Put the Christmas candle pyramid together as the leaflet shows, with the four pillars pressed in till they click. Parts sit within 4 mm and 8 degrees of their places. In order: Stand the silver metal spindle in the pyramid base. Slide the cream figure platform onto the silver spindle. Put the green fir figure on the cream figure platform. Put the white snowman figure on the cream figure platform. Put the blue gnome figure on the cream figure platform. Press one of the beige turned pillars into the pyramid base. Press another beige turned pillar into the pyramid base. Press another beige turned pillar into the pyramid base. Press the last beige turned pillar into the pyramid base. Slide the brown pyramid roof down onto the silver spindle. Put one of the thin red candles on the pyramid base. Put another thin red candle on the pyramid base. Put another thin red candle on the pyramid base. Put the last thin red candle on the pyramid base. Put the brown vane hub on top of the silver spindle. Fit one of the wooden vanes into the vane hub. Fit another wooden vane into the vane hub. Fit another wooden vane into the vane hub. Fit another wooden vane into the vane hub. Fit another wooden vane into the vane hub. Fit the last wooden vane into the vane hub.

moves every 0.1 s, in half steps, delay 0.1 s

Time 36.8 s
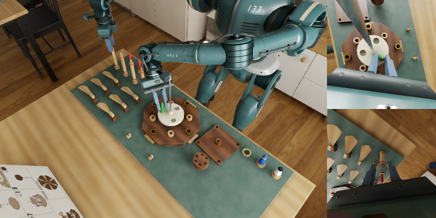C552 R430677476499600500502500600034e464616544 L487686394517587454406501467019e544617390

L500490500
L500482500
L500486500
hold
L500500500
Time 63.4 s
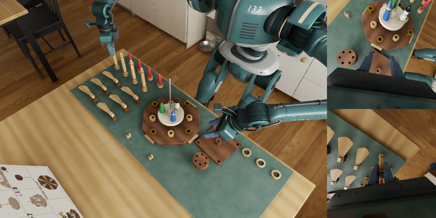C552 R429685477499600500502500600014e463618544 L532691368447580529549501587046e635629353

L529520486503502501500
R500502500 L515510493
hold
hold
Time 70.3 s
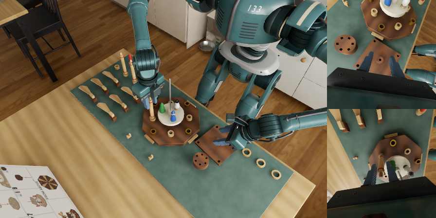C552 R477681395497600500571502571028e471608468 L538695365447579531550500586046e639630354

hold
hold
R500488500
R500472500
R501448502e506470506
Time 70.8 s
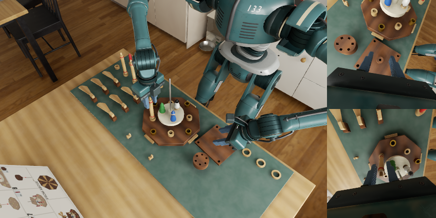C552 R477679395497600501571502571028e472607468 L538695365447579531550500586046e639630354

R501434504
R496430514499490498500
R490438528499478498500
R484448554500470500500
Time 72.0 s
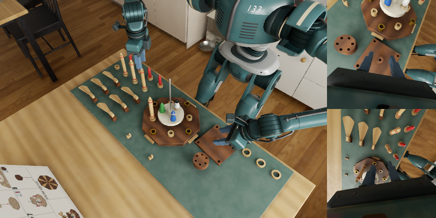C552 R468663431498600500523501597034e461599504 L538695365447579531550500586046e639630354

R492570540502470499500e488530535
R496556520500478500500e494520514
R499540509500486500500
R499520503500492500500
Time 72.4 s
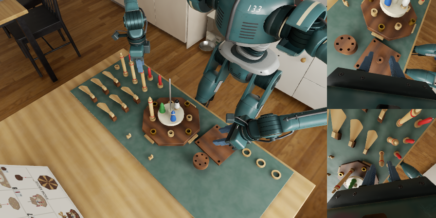C552 R466676439499600500503500600034e459606513 L538695365447579531550500586046e639630354

hold
hold
hold
R499510498
R501522497
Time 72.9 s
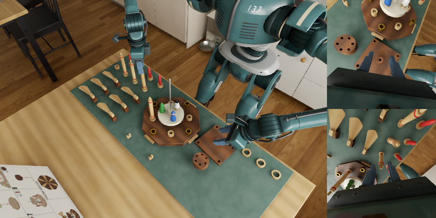C552 R466678439499600500501500600034e458607513 L538695365447579531550500586046e639630354

R502534499
R502536499
R500528500499500498500
R500516500
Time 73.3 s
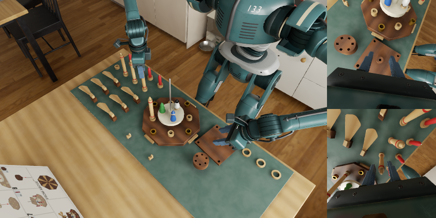C552 R466684439499600500501500600034e458609512 L538695365447579531550500586046e639630354

R500506500
R500502500
hold
R500500500500500500466
hold
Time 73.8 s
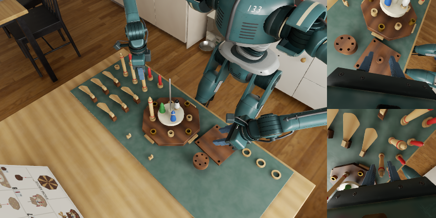C552 R466685439500600500501500600034e457611512 L538695365447579531550500586046e639630354

hold
hold
hold
hold
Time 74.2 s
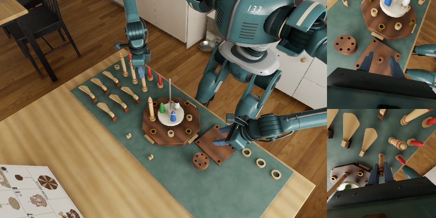C552 R466685439500600500501500600014e457611512 L538695365447579531550500586046e639630354

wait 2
R500492500
R500482500
R500468500
R500456500
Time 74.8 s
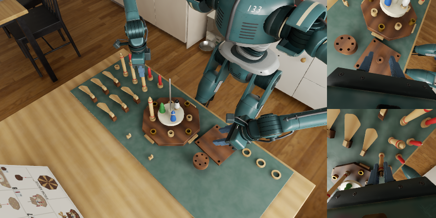C552 R466683439500600500501500600014e458610512 L538695365447579531550500586046e639630354

R501440497
R504426492e511462496
R510418474e514458477
R516414451
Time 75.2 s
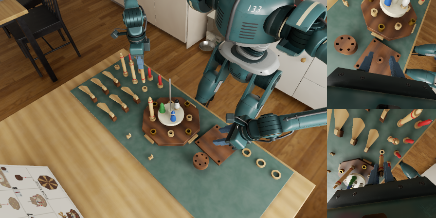C552 R467670437500600499501501600014e459605513 L538695365447579531550500586046e639630354

R520420433502496499500
R523428421500490500500
R527436414500482500500
R528442409500476500500
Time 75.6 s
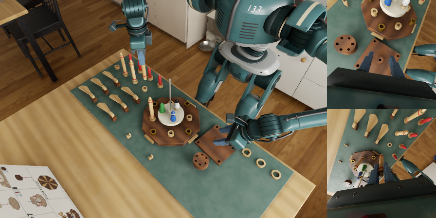C552 R471653423500600500497500600014e462598500 L538695365447579531550500586046e639630354

R529452407500474500500e538480408
R532458404498472501500
R535466400498470501500
R536478398498470501500
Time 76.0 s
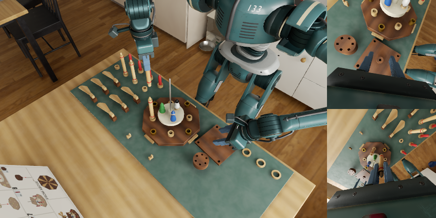C552 R478643400500600500475500597014e473594476 L538695365447579531550500586046e638630354

R537496400498472501500
R541516405498472501500
R542542415498472501500
R539566431499472503500
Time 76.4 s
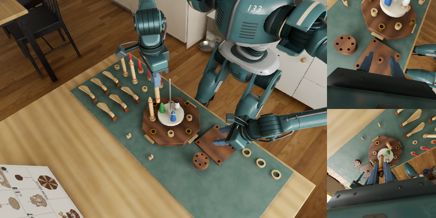C552 R486644383500600500457500591014e483597460 L538695365447579531550500586046e638630354

R533588454499472503500
R528598476498472501500
R523596493500474500500
R516586503500476500500e487530500
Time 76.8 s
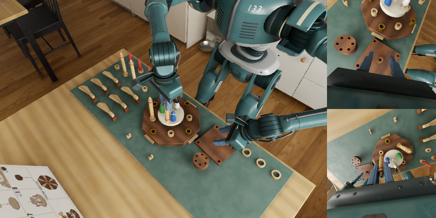C552 R494664374499600500438499579014e488609450 L538695365447579531550500586046e638630354

R513568506500482500500
R506548506500488500500
R504524505500494500500
R501508502
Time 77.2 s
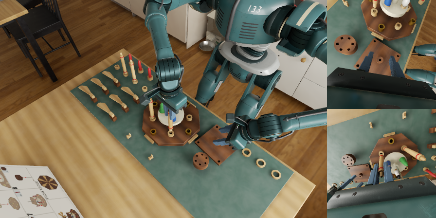C552 R495675375499600500431499572014e487613450 L538695365447579531550500586046e639630354

hold
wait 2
R500502500
R499506498
R499510496
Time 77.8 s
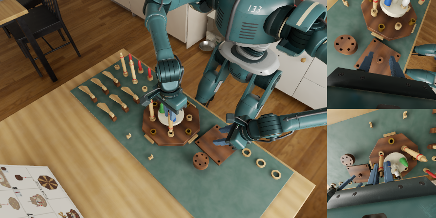C552 R495675375499600500431499572014e486613450 L538695365447579531550500586046e639630354

R499512498
R500512500
R500510500
R500508500
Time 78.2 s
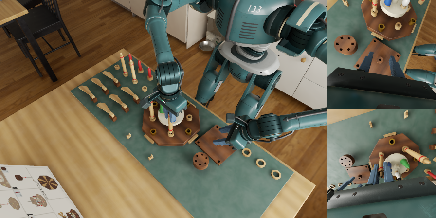C552 R495678375499600500431499572014e486614450 L538695365447579531550500586046e639630354

R500508500
R500510500
R500510500
R500508500
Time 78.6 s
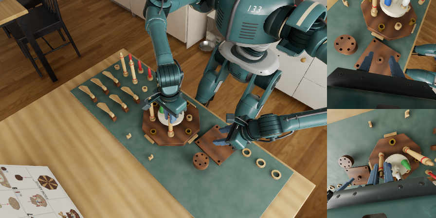C552 R495680375499600500431499572014e486616450 L538695365447579531550500586046e639630354

hold
hold
hold
R500508500
R500516500
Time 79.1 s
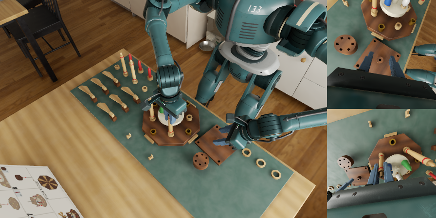C552 R495681375499600500431499572014e486616450 L538695365447579531550500586046e639630354

R500520500
R500526500
R500526500
R500524500
R500514500
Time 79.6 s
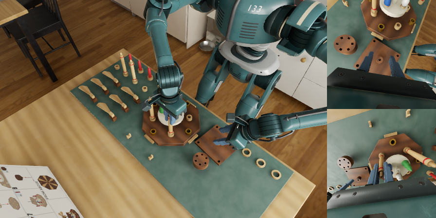C552 R495681375499600499431499572014e486616450 L538694366447579531550500586046e639630354

R501504502
R501502502
hold
hold
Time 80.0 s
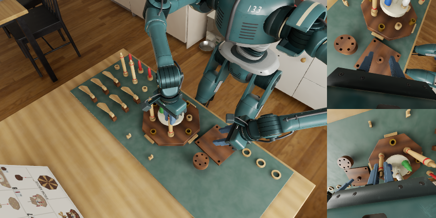C552 R495681375499600499431499572014e486616450 L538695365447579531550500586046e639631354

hold
R500500500500500500514
hold
hold
R500500500
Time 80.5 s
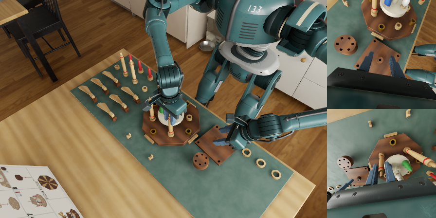C552 R495681375499600499430499572027e486616450 L538695365447579531550500586046e639630354

hold
hold
R500488500
R500472500
R500448500
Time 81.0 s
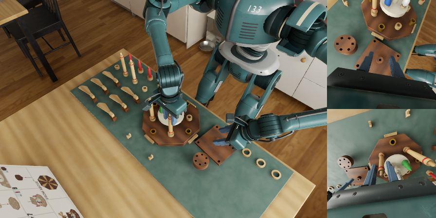C552 R495678375499600499431499572028e486615450 L538695365447579531550500586046e639630354

R499434503
R494432513500502500500
R483440526500506500500
R468448550502508499500
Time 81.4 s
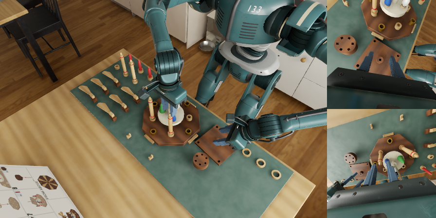C552 R494665378498600499432499573028e485608453 L538695365447579531550500586046e639630354

R456458573502510499500
R448470586500512500500e439464585
R446478593500512500506
R447486595500512500500
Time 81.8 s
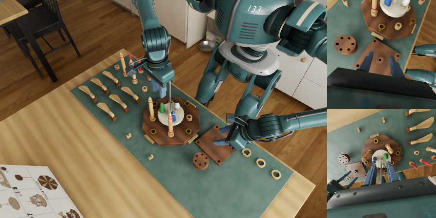C552 R485659392498600499437499578028e476603465 L538695365447579531550500586046e639630354

R448492594501510497500
R447498595502512499500
R447504597502512499500
R449508596502512499500e472500595
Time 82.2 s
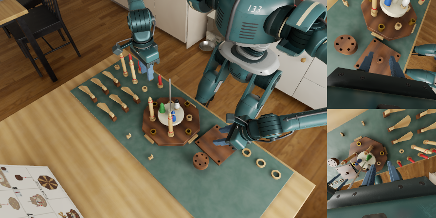C552 R474657412499600500444500583034e465600485 L538695365447579531550500586046e639630354

R449512596500512500500
R452518593500512500500
R452524593502510499500
R454534591502508499500
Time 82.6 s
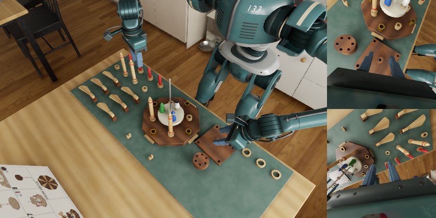C552 R463661434499600500452500588034e460603510 L538695365447579531550500586046e639630354

R458544585502508499500
R464556572e499528570
R472562555500502500500
R483552533
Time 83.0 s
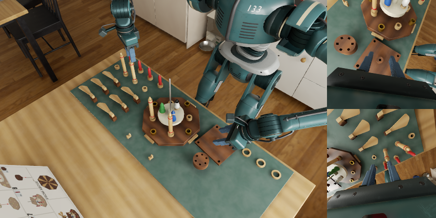C552 R455671449500600500455500589034e459610525 L538695365447579531550500586046e639630354

R494538514
R499520503
hold
hold
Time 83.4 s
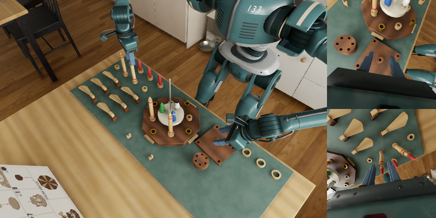C552 R454677451500600500455500589034e459612526 L538695365447579531550500586046e639630354

hold
R500510500
R501524502
R501536502
R500540500
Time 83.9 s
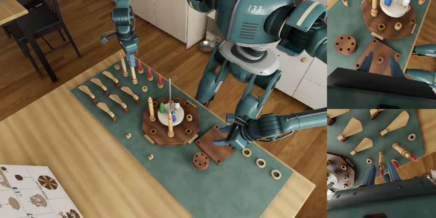C552 R454680451500600500455500589034e458613526 L538695365447579531550500586046e639630354

R500530500
R500518500
hold
hold
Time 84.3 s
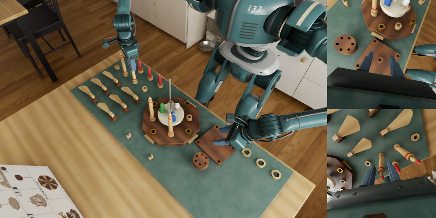C552 R454685451500600500455500589034e458615526 L538695365447579531550500586046e639630354

hold
R500500500500500500466
hold
hold
hold
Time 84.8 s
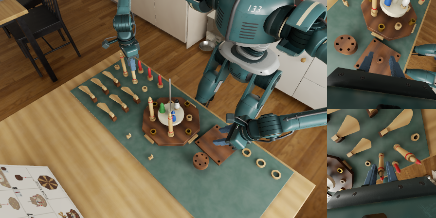C552 R454685451500600500455500589017e458615526 L538695365447579531550500586046e639630354

hold
hold
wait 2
R500492500
R500482500
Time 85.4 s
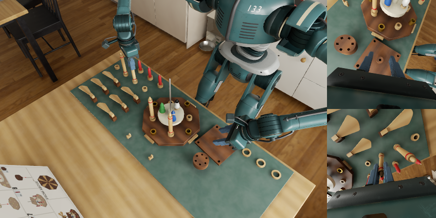C552 R454685451500600500455500589014e458615526 L538695365447579531550500586046e639630354

R500468500
R501458497
R511450488500502500500e504474492
R522448478500504500500
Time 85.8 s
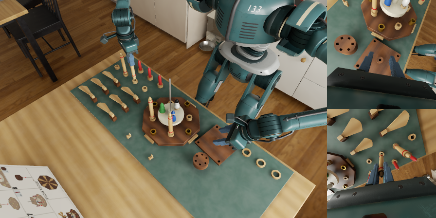C552 R455677450500600500455500589014e459612526 L538695365447579531550500586046e639630354

R545442464502506499500
R562438453502508499500
R574440449500508500500
R580442447500508500500e511456442
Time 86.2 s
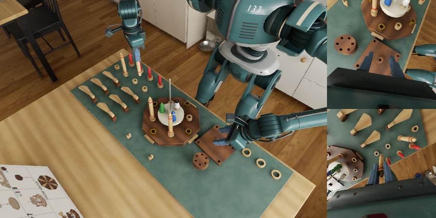C552 R467664441499600500460500592014e459605517 L538695365447579531550500586046e639630354

R583446450500508500500e516454438
R584448448500510500500e519456435
R585452445500510500500e522460432
R587456443500508500500e527460428
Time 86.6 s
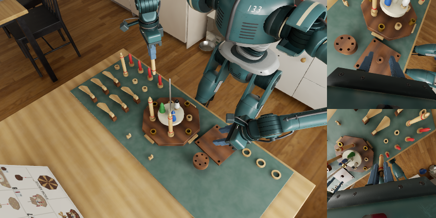C552 R482655432499600501466499594014e462598507 L538695365447579531550500586046e639630354

R586464441500508500500e532464424
R587470438499508498500e538468421
R586482434497508499500e541474419
R583496431498508501500
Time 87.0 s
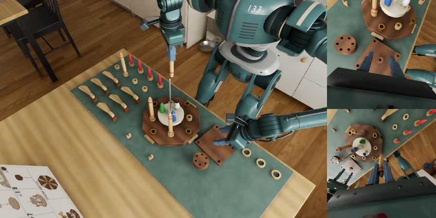C552 R500648419499600501471499596014e469590490 L538695365447579531550500586046e639630354

R575520427500508500500
R562544425500510500500
R538568429498510501500
R520584437498508501500
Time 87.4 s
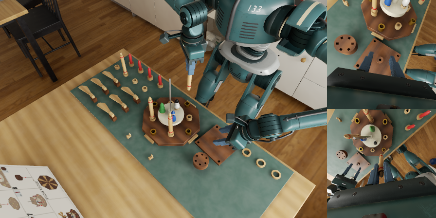C552 R515655403498600501479499598014e480591468 L538695365447579531550500586046e638630354

R501588451497508499500e514540453
R492582463498508501500
R488566475498506501500
R491546484500504500500
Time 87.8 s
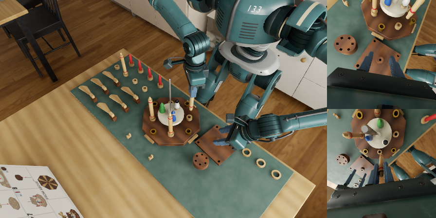C552 R515670395498600500483499599014e482597461 L538695365447579531550500586046e639630354

R493526492
hold
R498500501
hold
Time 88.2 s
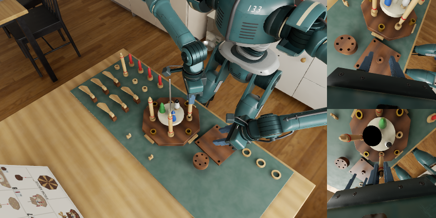C552 R514675393499600500484500599014e482601459 L538695365447579531550500586046e639630354

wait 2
R500502500
R501508502
R501512502
R500512500
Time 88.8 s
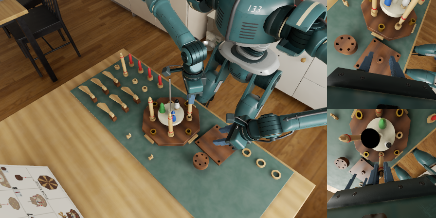C552 R514676394498600500484500599014e482602459 L538695365447579531550500586046e639630354

R500510500
R500510500
R500510500
R500510500
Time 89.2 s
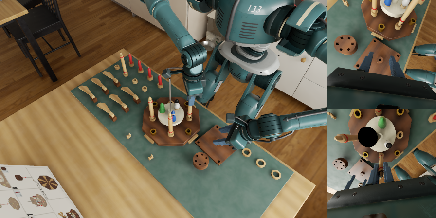C552 R514678394499600500484500599014e481603458 L538695365447579531550500586046e639630354

R500510500
R500510500
R500508500
hold
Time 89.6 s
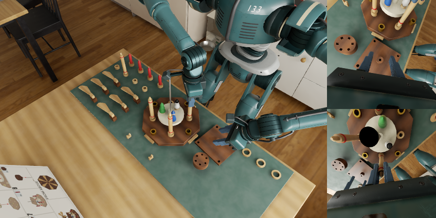C552 R514680393499600500484500599014e481604458 L538695365447579531550500586046e639630354

hold
hold
R500508500
R500516500
R500520500
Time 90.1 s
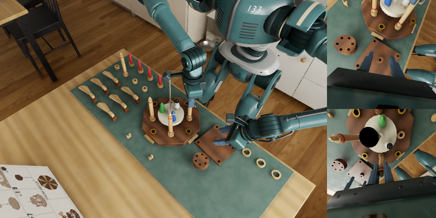C552 R514681393499600500484500599014e481604458 L538695365447579531550500586046e639630354

R500526500
R501526502
R501524502
R501514502
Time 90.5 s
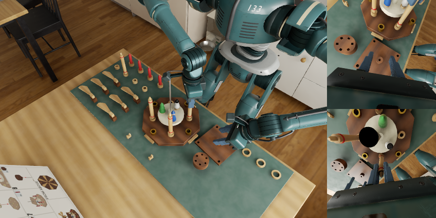C552 R514681393498600499484500599014e481604458 L538694366447579531550500586046e639630354

R501502502
R501500502
hold
hold
